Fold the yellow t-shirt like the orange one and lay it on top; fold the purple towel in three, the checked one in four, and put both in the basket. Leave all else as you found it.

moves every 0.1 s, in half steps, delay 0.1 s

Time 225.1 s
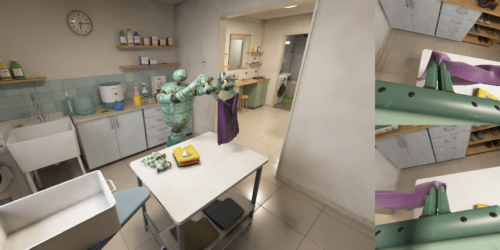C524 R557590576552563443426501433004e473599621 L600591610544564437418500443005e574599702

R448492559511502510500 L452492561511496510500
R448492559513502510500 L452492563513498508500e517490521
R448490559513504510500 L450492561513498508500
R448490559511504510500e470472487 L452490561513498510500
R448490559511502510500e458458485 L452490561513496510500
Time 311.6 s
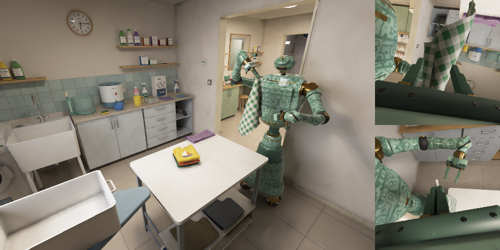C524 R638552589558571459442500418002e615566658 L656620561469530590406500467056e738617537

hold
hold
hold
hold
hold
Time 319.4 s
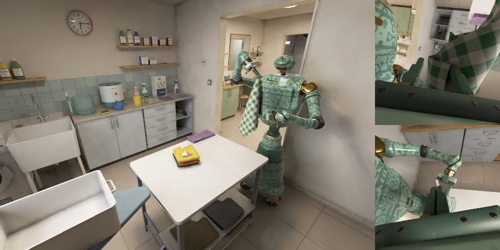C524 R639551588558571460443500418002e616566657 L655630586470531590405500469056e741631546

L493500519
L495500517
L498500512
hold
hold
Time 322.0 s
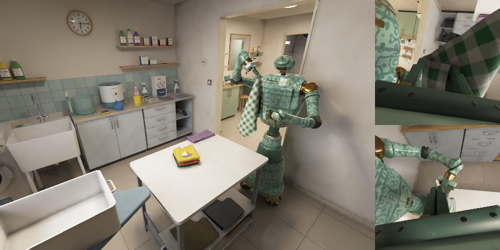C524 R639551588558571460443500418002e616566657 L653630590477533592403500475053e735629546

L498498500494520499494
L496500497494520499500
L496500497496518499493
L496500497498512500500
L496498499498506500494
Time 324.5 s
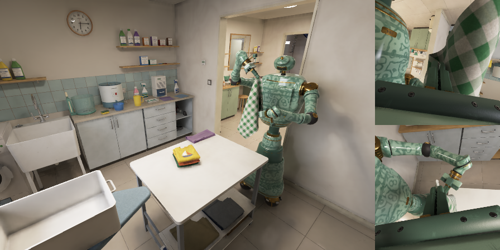C524 R637553591557571458440500420002e613568660 L652628586492546588400500491002e724620544

R489516529502508502500 L529476470476484498500
R490518527502508500500 L527476470476484498500
R490516527500508500500 L527478472476484498500
R487516528500508500500 L529480472476484500500
R490516527502508502500 L528478474476486500500
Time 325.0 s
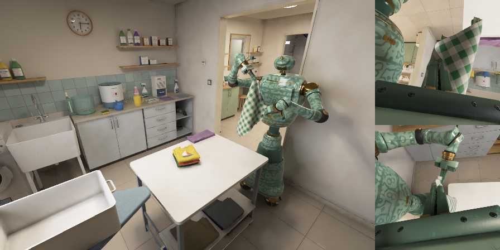C524 R634557598553571454434500424002e608574668 L658624578482563575402498478002e736614536

R492516525502508500500 L526478474476486498500
R492518525502510500500 L526476474476484498500
R492520525500510500500 L526474476476484498500
R492522523500508500500 L524472477476484500500
R492524523502508500500 L524472477476484498500
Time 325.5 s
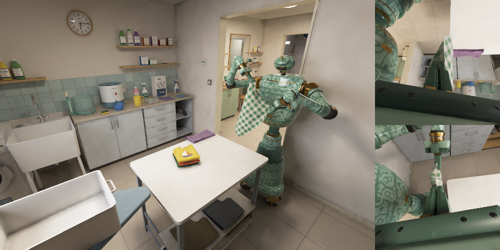C524 R632563605548572450428500431002e605579675 L666617571472579554407491465002e745605531

R495524521502508500500 L522472479476484498500
R497526520502510502500 L522470479476484498500
R497526520500510502500 L519468481476486500500
R499528518500508500500 L519466483476486498500
R499530516502508500500 L519466485476484498500
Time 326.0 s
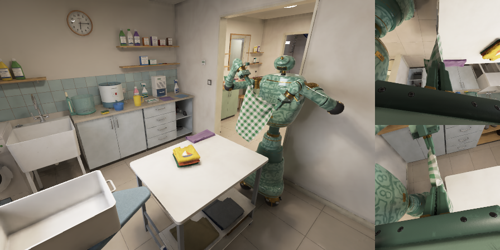C524 R631569610543573447423500437002e603586682 L671610566466588533412483455002e750595528

R500530514502510500500 L517464484474484498500
R502530514502510500500 L516464486474484498500
R504532515502508500500 L516464488476484498500
R502532512500508502500 L514464490476484500500
R505532509500510500500 L512462490476484500500
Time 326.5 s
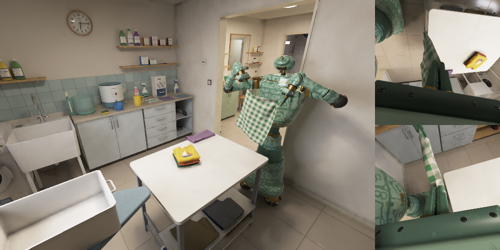C524 R631578614538574444417500444002e603593688 L675601561464593505420472447002e750583527

R507534507502510500500 L511462494476484498500
R509534507502510500500 L509460495476484498500
R509534506502508502500 L507460495474484498500
R510532504500508502500e507530505 L507464495476486498500e482450509
R506520503500506500500 L504478499486490500500
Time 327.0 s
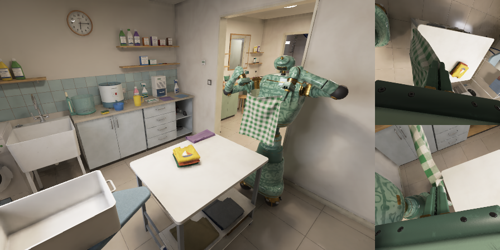C524 R632586615533574442413500450002e604600692 L677592559466592481427461444002e747569528

L502492500
L502498500
hold
R502498500
hold
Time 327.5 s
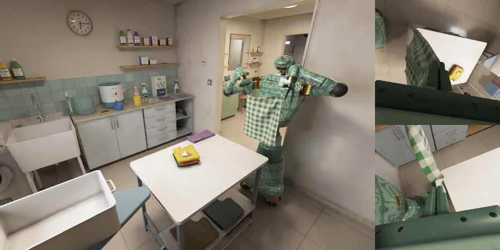C524 R633589615532574441412500452002e604603693 L678589559467591474429458443002e746565529

hold
hold
hold
hold
hold
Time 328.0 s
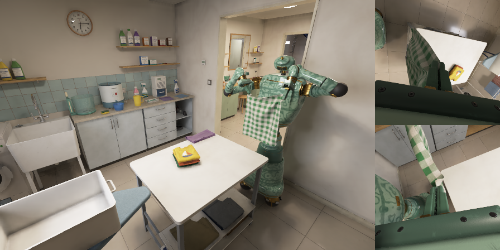C524 R633589615532574441412500452002e604603693 L678589559467591474429458443002e746565529

hold
hold
hold
hold
hold
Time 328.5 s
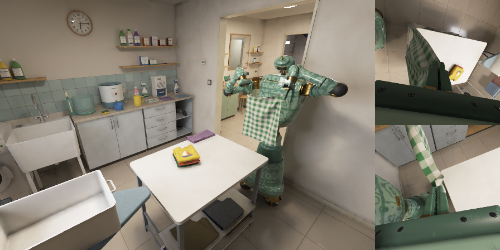C524 R633589615532574441412500452002e604603693 L678589559467591474429458443002e746565529

hold
hold
hold
hold
hold
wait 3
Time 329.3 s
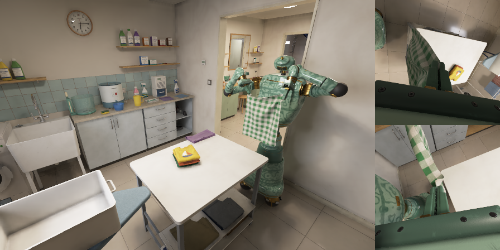C524 R633589615532574441412500452002e604603693 L678589559467591474429458443002e746565529

hold
R500500502
R499504506 L504502499
R500506510 L508506499
R500506512 L512508498
R500506512 L512508498
R498508512 L510506498
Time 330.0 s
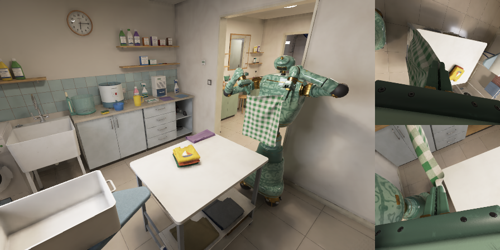C524 R633590617532574441412500452002e604604695 L680590558467591474429458443002e747566529

R498506512 L510506498
R499504508
hold
R502500502
hold
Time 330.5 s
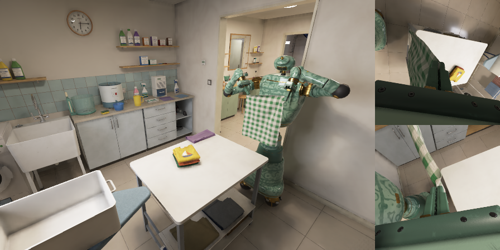C524 R633591619532574441412500452002e605605697 L681591558467591474429458443002e750567528

hold
R500504502e497500506 L500504500e504498501
R498518500e492504515 L500516500e510498502
R498534500e489514519 L500532500e514506502
R498546500e489526520 L500546500e512518500
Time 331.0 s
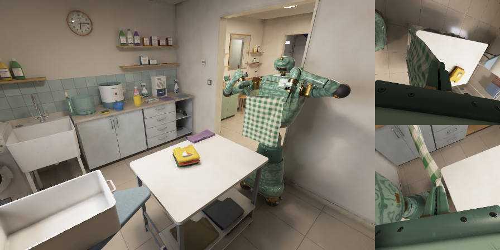C524 R633594619532574441412500452002e604605698 L681594558467591474429458443002e750567528

R498554500e491536519 L500556498e509530497
R498550502e492536515 L500550498e507532497
R500542502e491534509 L500542500e502530498
R500540502e491532507 L502540500e500530498
R500540500e491532507 L502540500e501530496
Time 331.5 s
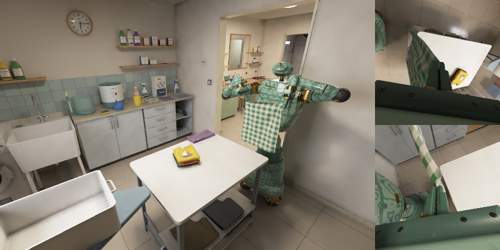C524 R632607619532574441412500452002e602614702 L681607558467591474429458443002e752574528

R500538500e491530505 L502536500e500528498
R500536502e489530504 L502534500e500528498
R502536502e489530504 L502536500e500530498
R502532502e489526504 L502534500498500500500e500526498
R502520502e488516502 L502520502e502516500
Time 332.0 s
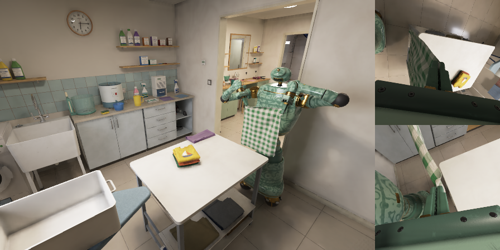C524 R633617619532574441412500452002e599622703 L681617558467591474429458443002e753582527

R501506504e491504503 Le504506503
L502498502
L502496500
hold
hold
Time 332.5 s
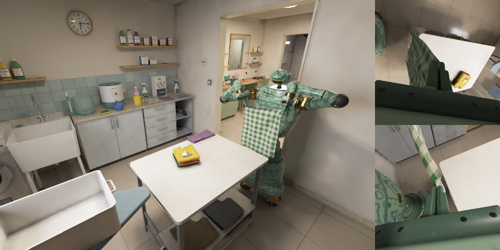C524 R633619619532574441412500452002e598624704 L681619558467591473429458443002e752583527

R500500500
hold
hold
hold
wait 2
R498528502504508503500 L498528502502502500500
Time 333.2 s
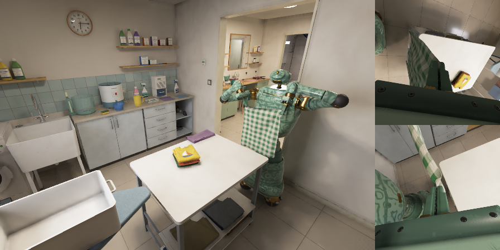C524 R633619619532574441412500452002e598624704 L681619558467591473429458443002e753583527

R493558503508514503500 L493558503502502498500
R491574503512516504500 L491574505503500496500
R489572504511516506500 L489574504503500496500
R491572505511518506500 L491574505505502497500
R493572503511518506500 L493572505
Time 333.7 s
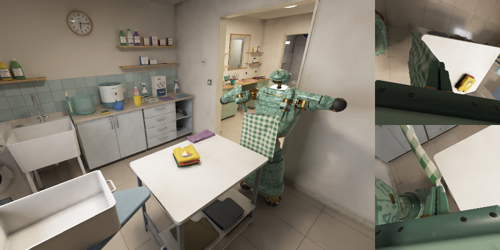C524 R631632620524579443408500462002e599630707 L679632559469592475428461443002e749590525

R494574501510514504500 L493574503502500498500
R494576499510512504500 L496576499
R496578499510512504500 L496578497
R498576500508514503500 L498578498
R498576500508514503500 L498578500
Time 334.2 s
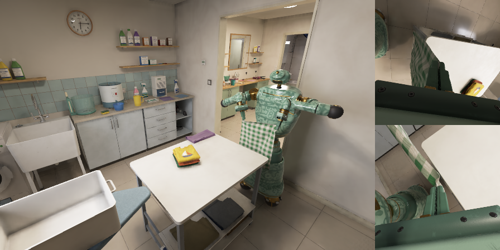C524 R630652620515584448404500474002e602638709 L677652559471593477427463443002e747602523

R496576499508512503500e522544501 L498576500
R496576499510512504500e524544500 L496576497
R496576497508512501500e524540502 L496576497500500502500
R493564495506510501500e520534501 L493564495
R487552492502508502500 L489550490497500504500
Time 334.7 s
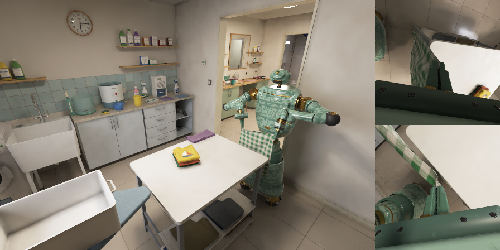C524 R629672619508588453401500485002e608649710 L677672558471593477427463443002e746615523

R483542489500508502500 L486544488497500506500
R485542490500510500500 L486542488497500506500
R485542490500510500500 L486542488495500503500
R482542487500508502500 L482542485495500503500
R471536479498510502500 L471536477495500507500
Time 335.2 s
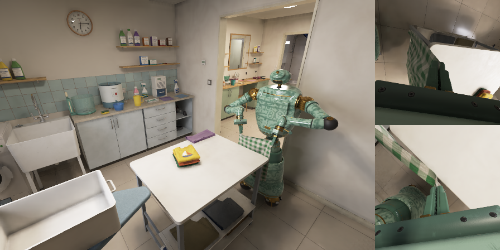C524 R625685616504588453400500493002e613655710 L673685555468591475428459444002e745623524

R462528470496512501500 L460528469494500509500
R455526465496512501500 L455526465492500511500
R453524462496512501500 L453524462492500511500
R451512462494512501500 L451512462493500509500
R451500462494514501500e504510472 L452500460495500507500
